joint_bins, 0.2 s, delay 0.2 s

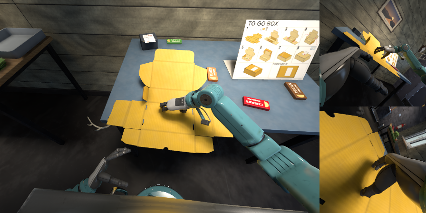R joints 40 21 -44 99 51 -65 -50, 500 -38 818, 36 1 -93, 3 100 3, 81, tips 15 -1 124, 21 95 126, 4 95 125. L joints -34 9 7 100 128 -61 -46, 240 142 794, 13 -99 -3, -98 -12 -13, 96, tips 15 12 123, 22 -104 125, 4 -106 125. Torso joints 279. Base. Head 4 54. Camera 150 5 1325, 59 4 -81, 7 -100 0

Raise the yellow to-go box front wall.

128 128 128 128 128 128 128 174 128 128 128 128 128 128 128 128 128 143 110 119 107 129 124 110 255 128 128 128 128 128 128 128 128 128 128 128 128 128 128 128
